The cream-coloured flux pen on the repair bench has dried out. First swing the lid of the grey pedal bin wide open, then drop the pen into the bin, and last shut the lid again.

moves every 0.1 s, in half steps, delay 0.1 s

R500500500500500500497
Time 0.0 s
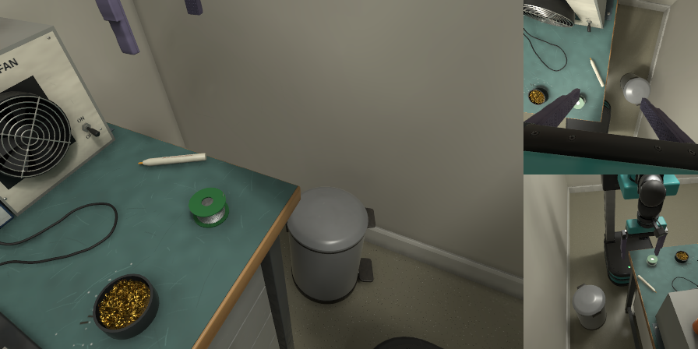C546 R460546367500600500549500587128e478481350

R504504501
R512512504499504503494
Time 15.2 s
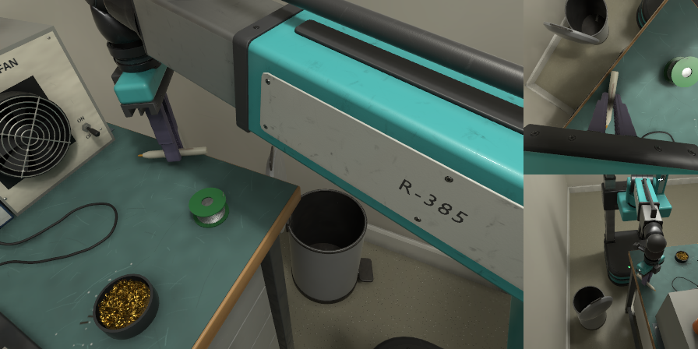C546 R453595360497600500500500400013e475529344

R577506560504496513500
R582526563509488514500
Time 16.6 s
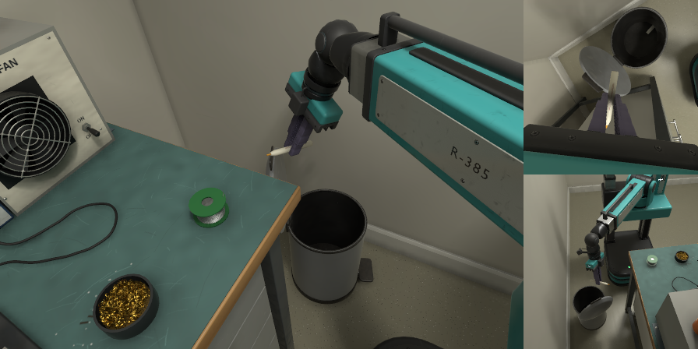C546 R506635396466593514548530417013e539570363

R551594525515468499500
R548596522515466499500
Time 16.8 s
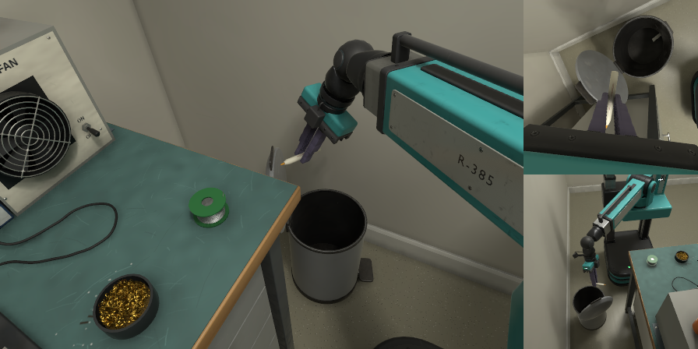C546 R513647400463592515559535427013e545578366

R544596519513466500500
R540600518512466498500
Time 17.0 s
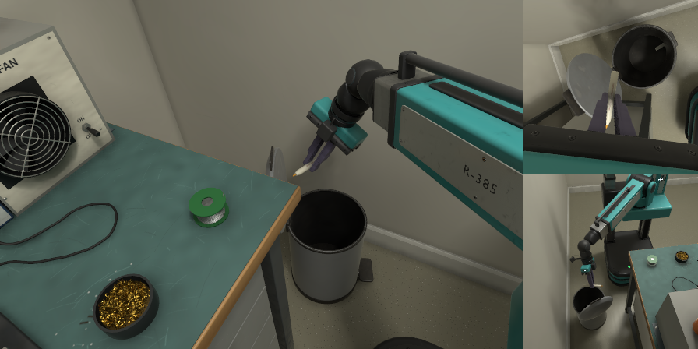C546 R516655401461591515565538435013e550588368

R537602515511464496500
R532602513511464496500
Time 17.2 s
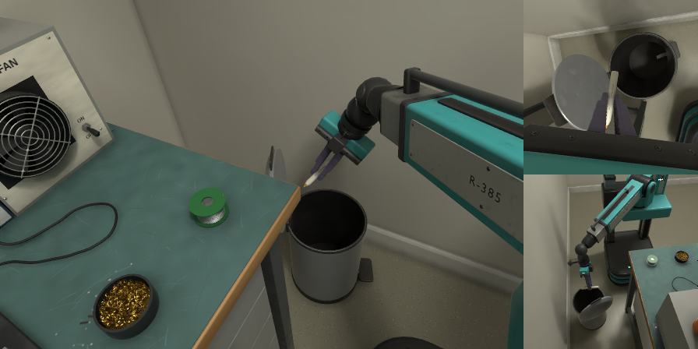C546 R521666403460591514573541445013e554597371

R527602510511464496500
R522602507511462494500
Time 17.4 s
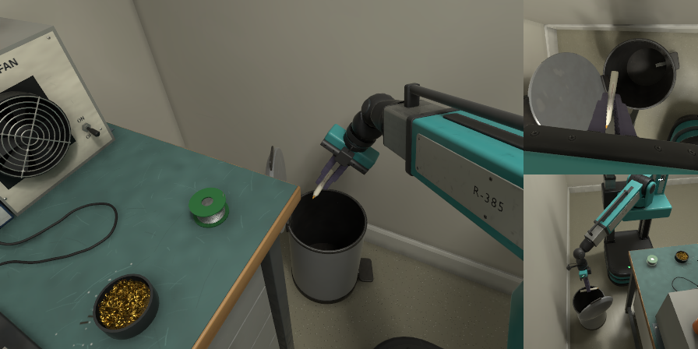C546 R524677404459590512580542457013e556607374

R517600507509464495500
R510602505506468494500
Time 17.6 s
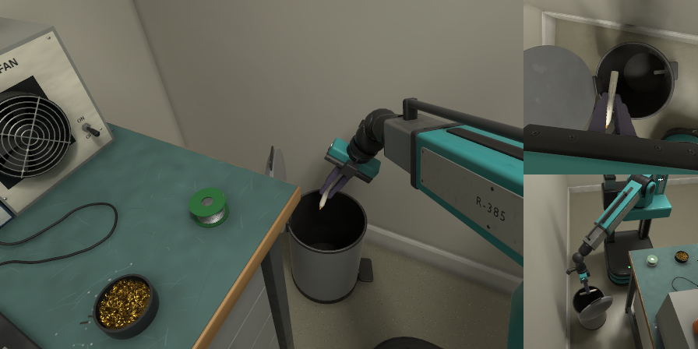C546 R526688405459591510586542471013e558617377

R506602504503474490500
R501594504502482489500
